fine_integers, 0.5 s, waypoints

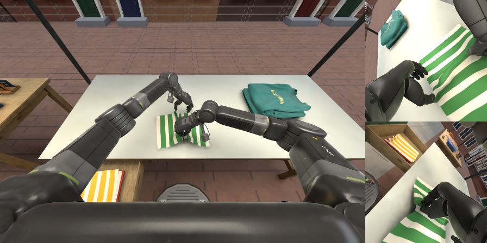R 390 1 880, 11 0 -99, 0 100 0, 0, tips 15 36 125, 22 51 126, 4 51 127, -12 47 122, -28 49 109. L 567 3 878, 6 20 -98, -1 98 20, 58, tips 15 -10 124, 21 -83 126, 4 -83 125, -12 -82 122, -28 -85 109. Base. Head 0 54. Camera 68 -1 1446, 58 0 -81, 0 -100 0
39041,61,87967,-1,30308,37,0,1508,3622,12511,2199,5090,12587,426,5142,12661,-1250,4723,12169,-2762,4854,10929,56650,282,87807,-37,30674,3036,5763,1483,-1040,12371,2123,-8343,12577,356,-8263,12530,-1219,-8229,12198,-2751,-8496,10897,0,0,0,10,9418

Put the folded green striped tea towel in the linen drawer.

39036,-30,87918,-13,29676,-54,0,1870,7111,10853,1879,3049,11603,495,4120,12141,-1238,4659,12141,-2754,4850,10929,55960,209,87608,24,30838,5927,5654,1479,-1128,12470,2125,-8249,12584,341,-8336,12538,-1215,-8248,12199,-2798,-8517,10884,7,0,0,-8,9413
